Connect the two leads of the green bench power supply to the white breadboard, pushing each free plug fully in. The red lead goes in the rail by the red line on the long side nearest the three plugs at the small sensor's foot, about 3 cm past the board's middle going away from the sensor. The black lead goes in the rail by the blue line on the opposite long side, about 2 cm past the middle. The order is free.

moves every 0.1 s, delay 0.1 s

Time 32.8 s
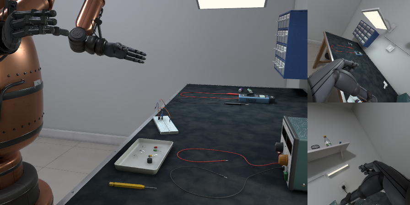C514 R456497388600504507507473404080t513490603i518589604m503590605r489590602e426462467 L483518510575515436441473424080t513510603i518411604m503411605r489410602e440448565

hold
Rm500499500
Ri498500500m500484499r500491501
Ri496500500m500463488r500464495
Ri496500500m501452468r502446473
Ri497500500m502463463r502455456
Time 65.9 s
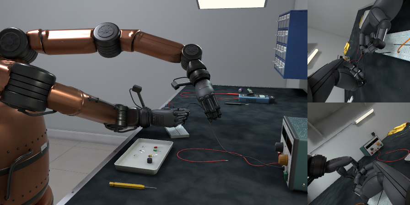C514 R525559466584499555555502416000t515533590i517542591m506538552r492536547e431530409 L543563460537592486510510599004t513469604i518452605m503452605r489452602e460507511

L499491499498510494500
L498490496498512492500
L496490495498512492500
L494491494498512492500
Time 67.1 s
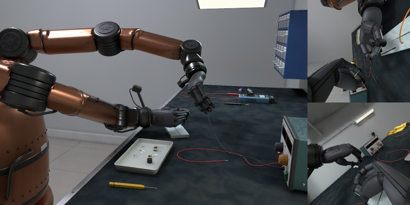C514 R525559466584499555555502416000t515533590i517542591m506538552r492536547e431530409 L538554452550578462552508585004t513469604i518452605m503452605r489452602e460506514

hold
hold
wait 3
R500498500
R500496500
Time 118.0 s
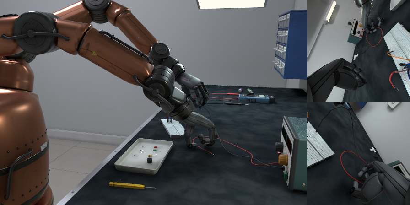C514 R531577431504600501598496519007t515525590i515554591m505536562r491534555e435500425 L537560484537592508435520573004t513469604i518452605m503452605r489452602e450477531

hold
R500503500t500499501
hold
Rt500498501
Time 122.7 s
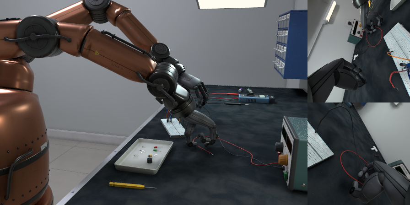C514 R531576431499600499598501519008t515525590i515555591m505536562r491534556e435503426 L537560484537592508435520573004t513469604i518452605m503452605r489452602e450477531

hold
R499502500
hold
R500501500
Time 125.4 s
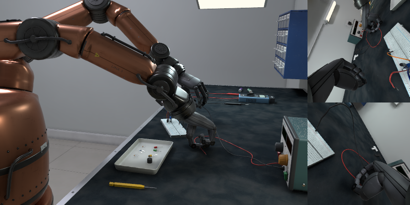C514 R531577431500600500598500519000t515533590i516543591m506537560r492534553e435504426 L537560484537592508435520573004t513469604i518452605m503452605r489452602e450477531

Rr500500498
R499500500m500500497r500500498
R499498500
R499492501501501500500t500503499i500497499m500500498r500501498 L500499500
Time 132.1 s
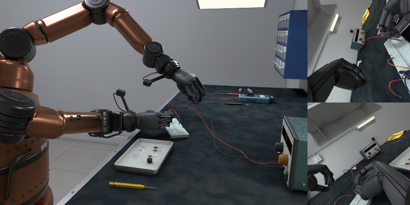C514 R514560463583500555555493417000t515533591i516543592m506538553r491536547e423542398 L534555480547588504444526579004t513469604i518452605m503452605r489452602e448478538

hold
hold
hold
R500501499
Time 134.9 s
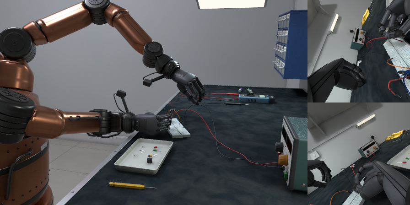C514 R513563463583506555556494417000t514535590i519541591m506538553r491536547e423542397 L534555480547588504444526579004t513469604i518452605m503452605r489452602e448478538

Rt502506497i497497498
hold
hold
Rt503505497
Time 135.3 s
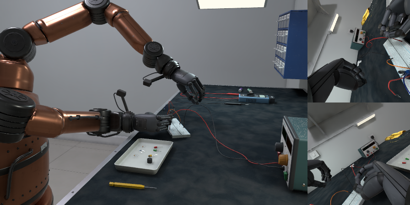C514 R513563463583507555556495417000t512535590i516542591m506538553r491536547e423542397 L534555480547588504444526579004t513469604i518452605m503452605r489452602e448478538

Rt503506496i501494496
hold
Rt503507497
Rt502506497i499495497
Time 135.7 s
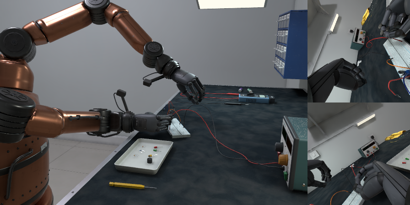C514 R513563463583507555556495417000t513535590i518541591m506538553r491536547e423542397 L534555480547588504444526579004t513469604i518452605m503452605r489452602e448478538

R499500499500500502500t502502498i498499498m500499502r500499502
R499500498500501505500t501494500i497506500m500498506r500499504
R500500497501501507500t502489502i497512501m500500507r500497506
R501500498501501507500t501490502i498512501m499501506r500498506
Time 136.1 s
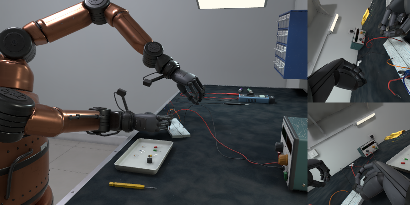C514 R513563462583510555555497417000t513534590i517543590m506537555r492535549e423541396 L534555480547588504444526579004t513469604i518452605m503452605r489452602e448478538

R501500499501500506500t500493500i498509501m499500505r500499505
R500500500500500505500t500497499
R501500500i499501500r500501501
R502500501
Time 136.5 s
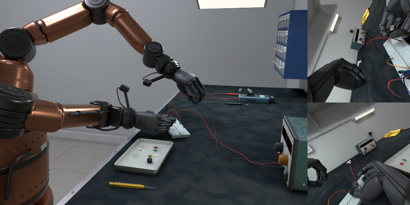C514 R513564462582517555555503417008t514524591i515555592m505536562r492533555e423539395 L534555480547588504444526579004t513469604i518452605m503452605r489452602e448478538

R502500501
R501500502
hold
hold
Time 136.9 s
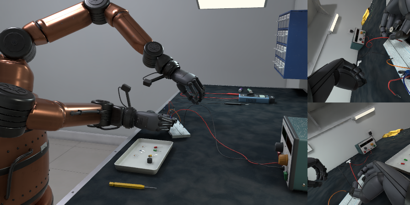C514 R514564462582517555555503417009t515524590i515555592m505536562r492534555e424539396 L534555480547588504444526579004t513469604i518452605m503452605r489452602e448478538

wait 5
Rt500505500i501495500
hold
Ri500495500
Ri500495500
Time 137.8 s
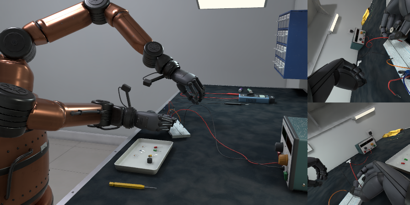C514 R514564462582517555555503417003t515528590i515551592m505536562r492534555e424539396 L534555480547588504444526579004t513469604i518452605m503452605r489452602e448478538

Ri500495500
Rt500501500i501495500
Rt500502500i501495499
Rt500504500i501495499
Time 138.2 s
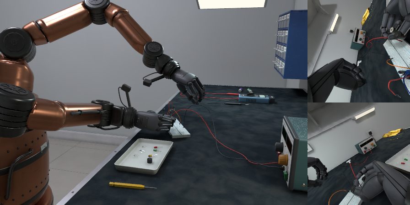C514 R514564462582517555555503417000t515530590i516546592m505536562r492534555e424539396 L534555480547588504444526579004t513469604i518452605m503452605r489452602e448478538

Rt500504500
Rt500504500i500498500
Rt500499500
Rt500502498i500497498m500501499r500500499
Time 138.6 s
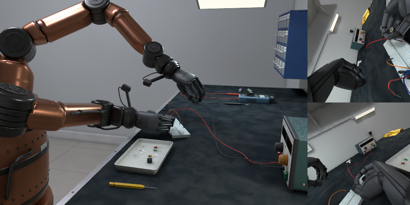C514 R514564462582517555555503417000t515533591i516543592m505536562r492534555e424539396 L534555480547588504444526579004t513469604i518452605m503452605r489452602e448478538

Rt501505497i501494496m501500497r500500497
Rt501506497
Rt501507497i502493496m500500497
Rm500500497r500500498
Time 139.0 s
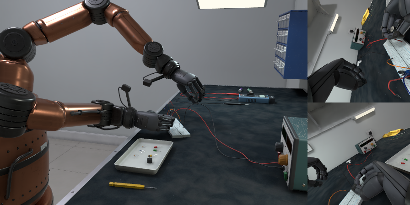C514 R514564462582517555555503417000t515533590i516542591m506536560r492534553e424539396 L534555480547588504444526579004t513469604i518452605m503452605r489452602e448478538

Rr500500498
Rt501507496m500500497r500500498
Rr500500498
Rt501508496i502493495m500500497r500500498
Rr500501498
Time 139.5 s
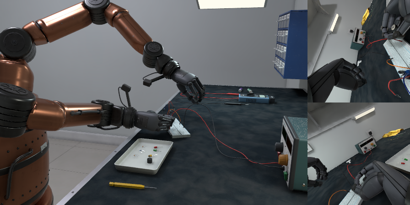C514 R514564462582517555555503417000t515533590i516542592m505536556r492534550e424539396 L534555480547588504444526579004t513469604i518452605m503452605r489452602e448478538

Rr500501498
Rm500501498
hold
Rr500501499
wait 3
R499500499
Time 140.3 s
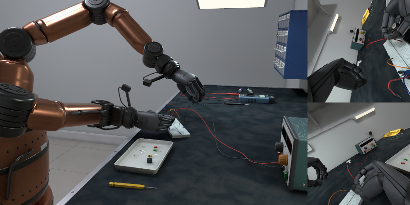C514 R514564462582517555555503417000t515533590i516542592m506537553r492536547e424539396 L534555480547588504444526579004t513469604i518452605m503452605r489452602e448478538

R498500499
R498500500
hold
R499501500
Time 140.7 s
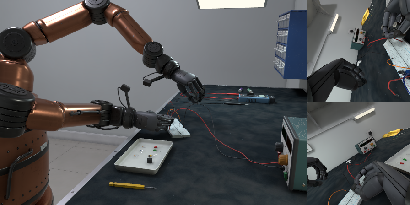C514 R513564462582517555555503417000t515533590i516542592m506537553r492536547e424539396 L534555480547588504444526579004t513469604i518452605m503452605r489452602e448478538

hold
hold
R500500500
hold
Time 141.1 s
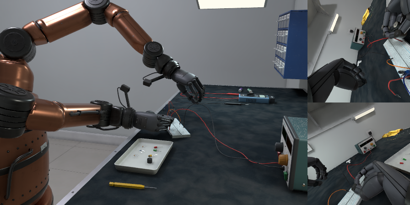C514 R513564462582517555555503417000t515533590i516542592m506537553r492536547e424539396 L534555480547588504444526579004t513469604i518452605m503452605r489452602e448478538

hold
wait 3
Rt500504498i501496497
Rt500501500i500499500
Rt500498500i500502500
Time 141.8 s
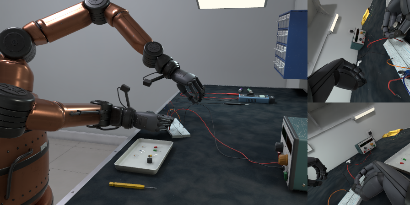C514 R513564462582517555555503417000t515533590i516542592m506537553r492536547e424539396 L534555480547588504444526579004t513469604i518452605m503452605r489452602e448478538

Rt500496500i499504500
Rt500491500i499512500m500500502r500499502
Rt500491501i499511500m500500505r500499504
Rt500495500r500499504
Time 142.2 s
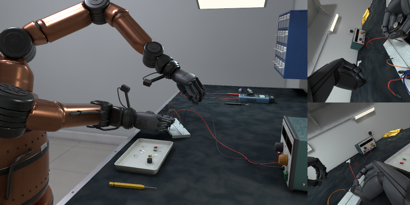C514 R513564462582517555555503417003t515527591i515549592m506537553r492535548e424539396 L534555480547588504444526579004t513469604i518452605m503452605r489452602e448478538

Rm500500505r500499505
Rm500500505r500499504
Rr500499504
Rm500499503
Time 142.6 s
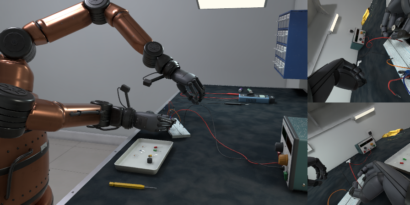C514 R513564462582517555555503417009t515524591i515555592m506537560r492534554e424539396 L534555480547588504444526579004t513469604i518452605m503452605r489452602e448478538

hold
R499498499500500501500 L500498500
R497497498499500502500 L500495500
R494496496498500503500 L499490500
R492494495497500504500 L498485500
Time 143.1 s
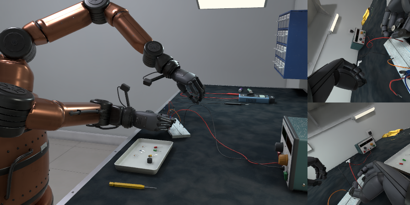C514 R513564462582519555555503417009t515524590i515555592m506536562r492534555e423538395 L534554481547588504444526579004t513469604i518452605m503452605r489452602e448477537

R489489493496500506500 L496481501
R483479489493500509500 L495478502
R479470486492500510500 L493476503
R480465486492500510500 L491475504
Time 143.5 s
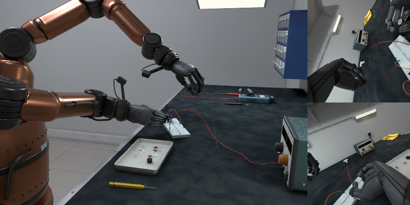C514 R506557457579533552555502416009t515524590i515555592m506536562r492534555e422527387 L532546481547588504444526579004t513469604i518452605m503452605r489452602e443468537

R483464488493500510500 L488476505
R485462491494500509500e496464489 L487478506
R487464493494500507500e495470491 L486480507e490490501
R490470494496499506500 L486483506e485485505
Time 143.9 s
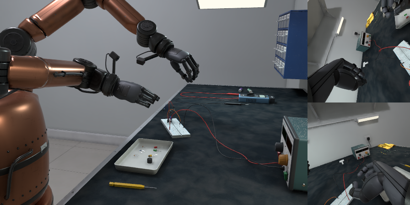C514 R499544453574547549555501416009t515524590i515555592m506536562r492534555e421514382 L528537483547588504444526579004t513469604i518452605m503452605r489452602e438462537

R494477496497500504500 L488486506
R496483497 L492491505
R497489498500500500500 L495496503
hold
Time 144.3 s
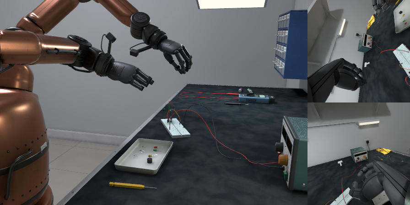C514 R496534451571553547555500417009t515524590i515555592m506536562r492534555e419505381 L523531486547588504444526579004t513469604i518452605m503452605r489452602e432457539

hold
hold
hold
hold
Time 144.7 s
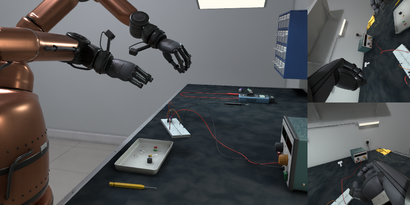C514 R496533450570553547555500417009t515524590i515555592m506536562r492534555e419504380 L523530486547588504444526579004t513469604i518452605m503452605r489452602e432457540

hold
hold
hold
hold
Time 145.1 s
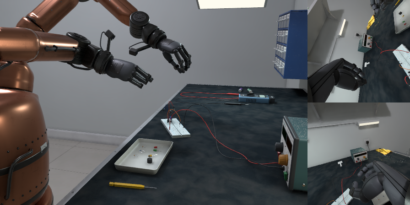C514 R496533450571553547555500417009t515524590i515555592m506536562r492534555e419504380 L523530486547588504444526579004t513469604i518452605m503452605r489452602e432457540

hold
hold
hold
hold
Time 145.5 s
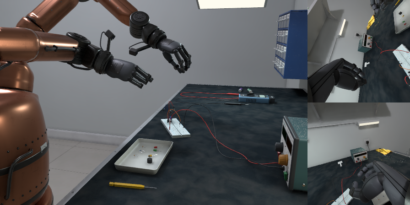C514 R496533450571553547555500417009t515524590i515555592m506536562r492534555e419504380 L523530486547588504444526579004t513469604i518452605m503452605r489452602e432457540

done
